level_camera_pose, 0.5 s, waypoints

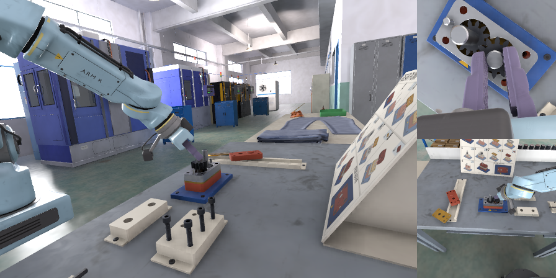R -45 139 560, 58 79 19, 31 0 -95, 15. Camera 237, -1 18 98, 100 8 0
R489535390558579519531500405015

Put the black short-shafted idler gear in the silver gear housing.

R489538390558579519531500405000
